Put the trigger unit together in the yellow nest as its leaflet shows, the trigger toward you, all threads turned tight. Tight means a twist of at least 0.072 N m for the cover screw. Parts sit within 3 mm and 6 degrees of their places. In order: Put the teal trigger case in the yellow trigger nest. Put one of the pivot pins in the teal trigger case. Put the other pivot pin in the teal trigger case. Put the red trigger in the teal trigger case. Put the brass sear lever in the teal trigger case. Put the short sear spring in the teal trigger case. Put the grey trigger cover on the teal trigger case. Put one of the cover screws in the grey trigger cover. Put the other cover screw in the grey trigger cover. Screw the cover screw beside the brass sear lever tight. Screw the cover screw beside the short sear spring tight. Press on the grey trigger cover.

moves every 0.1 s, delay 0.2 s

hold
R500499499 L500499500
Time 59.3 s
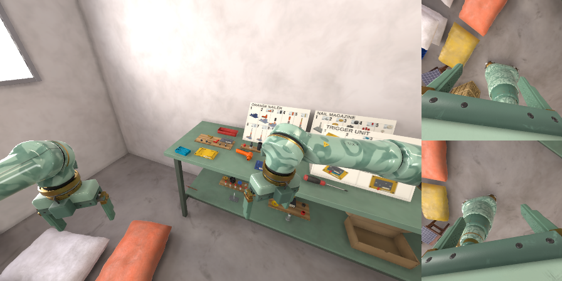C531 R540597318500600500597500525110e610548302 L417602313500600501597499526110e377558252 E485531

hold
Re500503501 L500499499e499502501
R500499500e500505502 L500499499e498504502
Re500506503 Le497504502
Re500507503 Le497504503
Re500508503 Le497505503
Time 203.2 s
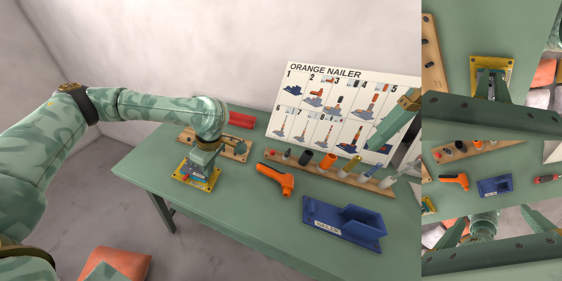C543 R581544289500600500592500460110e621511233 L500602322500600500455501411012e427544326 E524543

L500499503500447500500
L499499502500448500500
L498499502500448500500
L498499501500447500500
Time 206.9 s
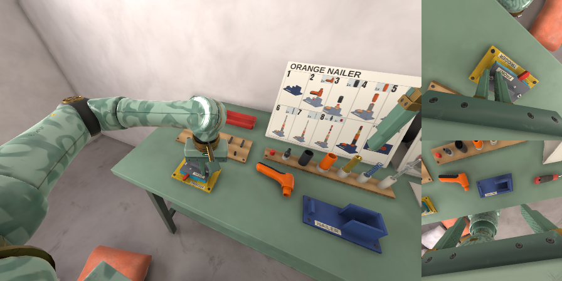C543 R581544289500600500592500460110e621511233 L499602321501600500400501491012e425551325 E524543

L503499501500447500500
L502499501500448500500
L501499502500447500500
L500499503500447500500
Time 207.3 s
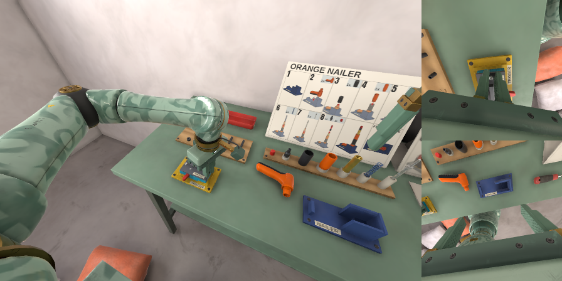C543 R581544289500600500592500460110e621511233 L500602322500600500438501422012e427545326 E524543

L500499503500447500500
L500499502500447500500
L499499502500447500500
L498499502500447500500
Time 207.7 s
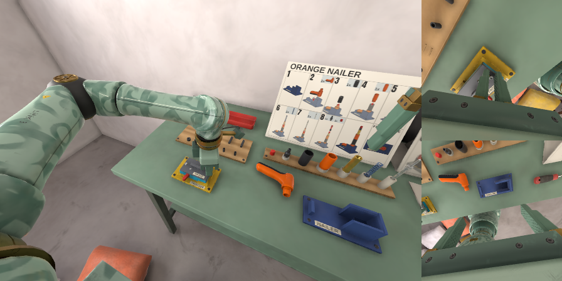C543 R581544289500600500592500460110e621511233 L500602323500600500515500401012e427539327 E524543

L498499502500448500500
L498499501500451500500
L499499500500470500500
L499499500500490500500
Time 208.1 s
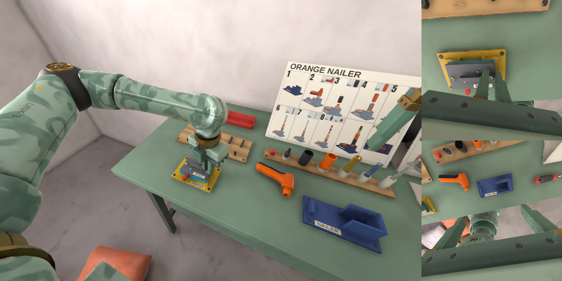C543 R581544289500600500592500460110e621511233 L499602324500600500582500442012e428534327 E524543

hold
hold
L501500499500512500496
L501500498500525500500e500510501
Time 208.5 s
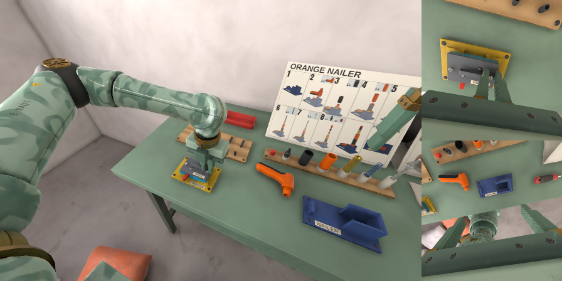C543 R581544289500600500592500460110e621511233 L499602325500600500591500458012e428532326 E524543

L501500498500538500500
L502500498500548500497
L501500497500552500500
L501500496500553500500
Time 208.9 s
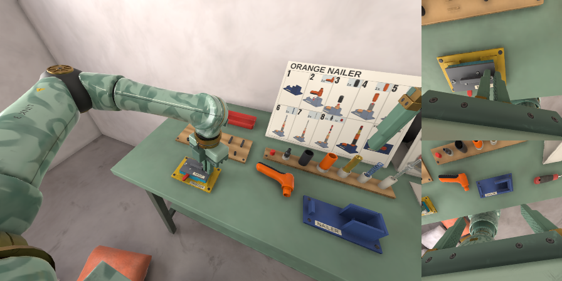C543 R581544289500600500592500460110e621511233 L500602324500600500563500422008e427535326 E524543

L500500497500553500500
L500500497499553500500
L499500496499553500500
L498500497500553500500
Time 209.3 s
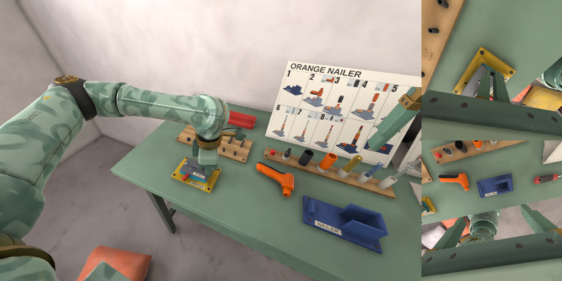C543 R581544289500600500592500460110e621511233 L500602323500600500486500401008e427540327 E524543

L498500497500553499500
L498500498500553499500
L497500498500553500500
L497500499500552500500
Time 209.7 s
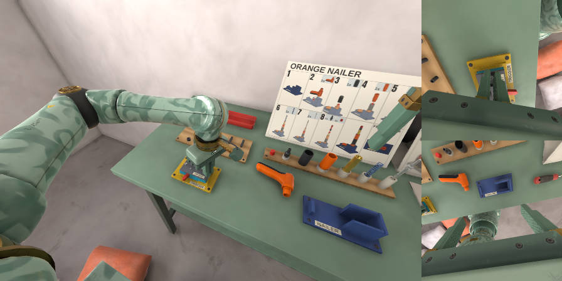C543 R581544289500600500592500460110e621511233 L499602322501600500418501442008e427545326 E524543

L497500499500553500500
L497500499500550500500
L498500500500530500500
hold
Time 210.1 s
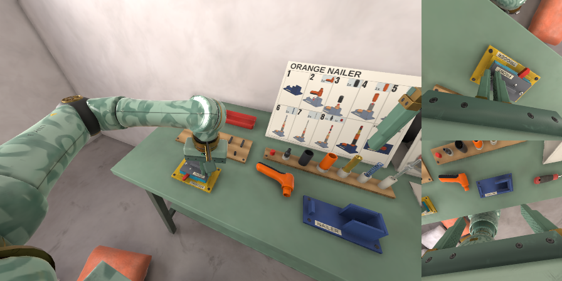C543 R581544289500600500592500460110e621511233 L498602321500600500402500520008e425551325 E524543

L500500499500501500500
hold
L500500499500498500504
L501500499500488500500
L501500500500476500500e501498500
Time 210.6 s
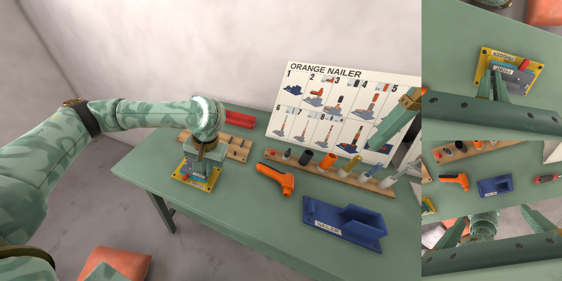C543 R581544289500600500592500460110e621511233 L498602321500600500407500536008e425552325 E524543

L501499500500462500500
L502499500500452500500
L502499500500448500500
L502499501500448500500
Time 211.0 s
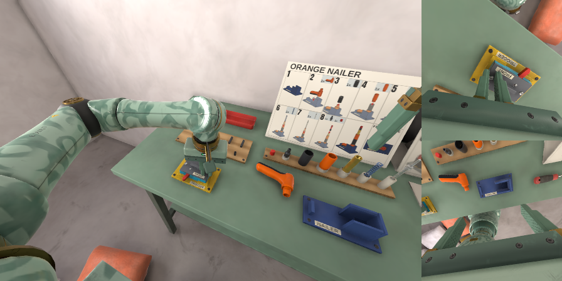C543 R581544289500600500592500460110e621511233 L498602321500600500400500501012e425551325 E524543

L502499502501447500500
L501499501501447500500
L501499501500447500500
L501499502500447500500
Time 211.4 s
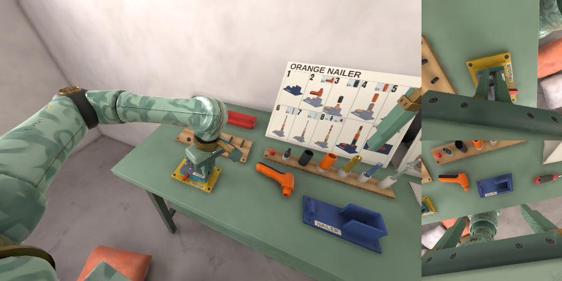C543 R581544289500600500592500460110e621511233 L499602322500600501430501429012e426545326 E524543

L500499502500447500500
L499499502500447500500
L499499502500447500500e500492500
L499499502500447500500
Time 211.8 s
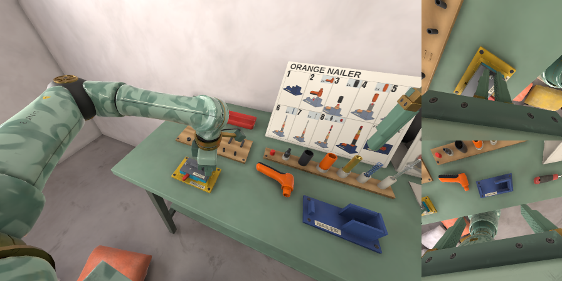C543 R581544289500600500592500460110e621511233 L500602323500600500504500400012e427539327 E524543

L498500501500447500500
L498499501500451500500
L499499500500470500500
hold
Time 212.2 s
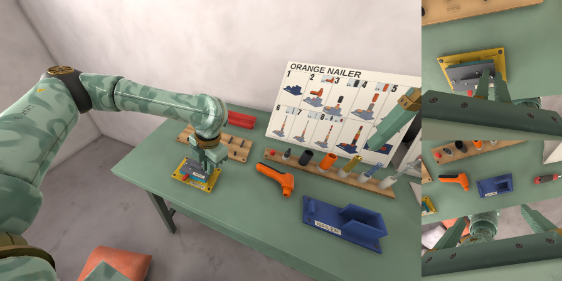C543 R581544289500600500592500460110e621511233 L499602324500600500576500435012e427535326 E524543

hold
hold
L500499499500512500488
L500499499500525500500
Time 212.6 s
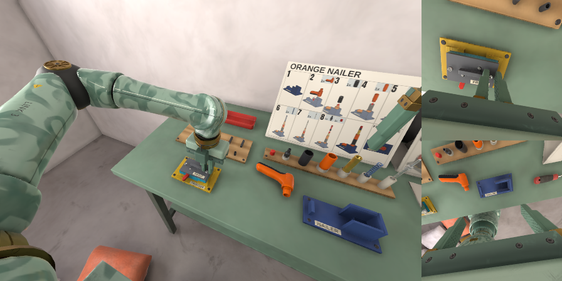C543 R581544289500600500592500460110e621511233 L499602324500600500591500458012e427533326 E524543

L501500499500536500500
L501500498500544500500
L501500498500547500500
L501500498500546500500
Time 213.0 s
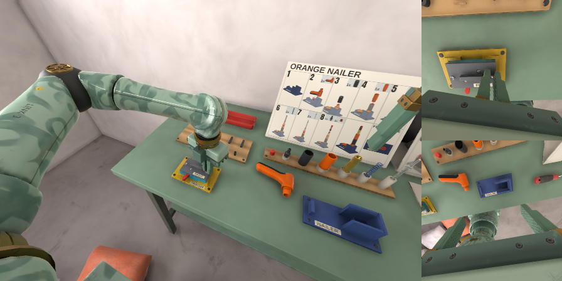C543 R581544289500600500592500460110e621511233 L499602324500600500571500430008e427535327 E524543

L501500498500536500500
L500500498500526500500
L500500498500522500500
L500500498499521500500
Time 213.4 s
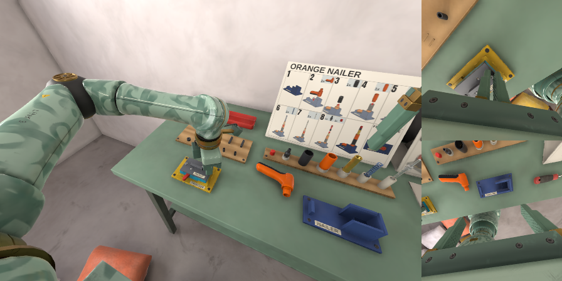C543 R581544289500600500592500460110e621511233 L500602323500600500513500401008e427539327 E524543

L500500498499521500500
L499500499500521500500
L499500499500520499500
L499500499500520500500
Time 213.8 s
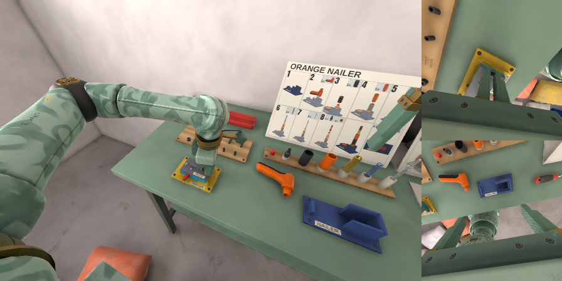C543 R581544289500600500592500460110e621511233 L500602323500600500480500402008e427541327 E524543

L500500499500515500500
L500500499500509500500
L500499499500507500500
L500499499500507500500
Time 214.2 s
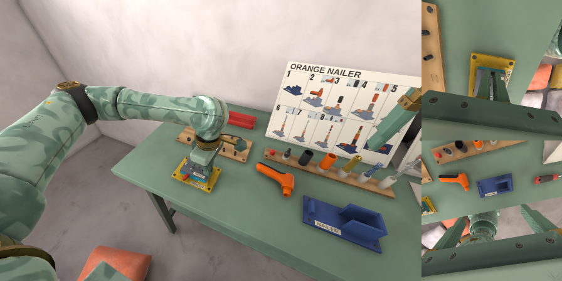C543 R581544289500600500592500460110e621511233 L500602322500600500453500412008e427543326 E524543

L500500499500507500500
L500500499500508500500
L499499499500513500500
L499499499500518500500
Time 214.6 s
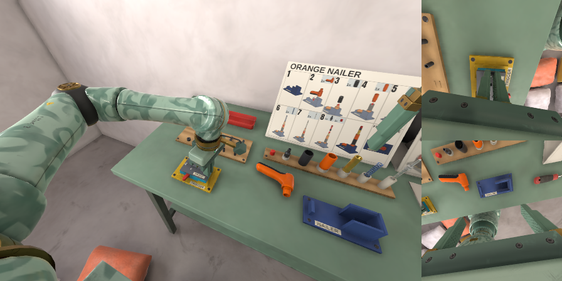C543 R581544289500600500592500460110e621511233 L500602322500600500444500417007e427544326 E524543

L499500499500520500500
L499500499500521500500
L499499499500521500500
L499499499500520500500
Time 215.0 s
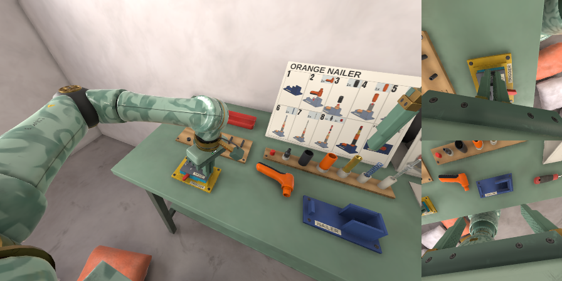C543 R581544289500600500592500460110e621511233 L499602322500600500425500434008e427545326 E524543

L500500500500496500500
hold
hold
hold
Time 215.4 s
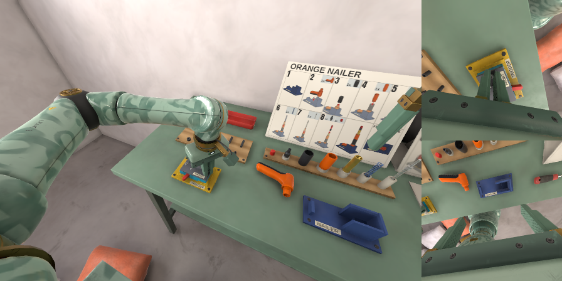C543 R581544289500600500592500460110e621511233 L499602322500600500415500448008e426546326 E524543

hold
L499499499500512500500
L499500499500525500500
L499500499500538500500
L498500498500549500500
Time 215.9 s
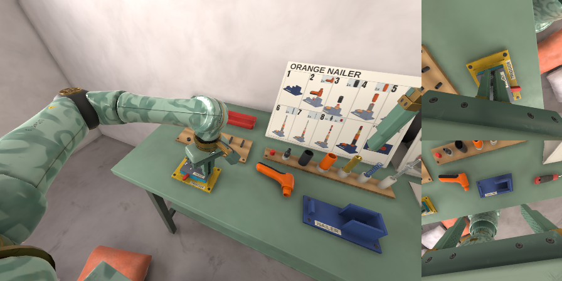C543 R581544289500600500592500460110e621511233 L499602322500600500413500451008e426546326 E524543

L498500499499553500500
L498500499499550500500
L499500499500531500500
L499500499500510500500
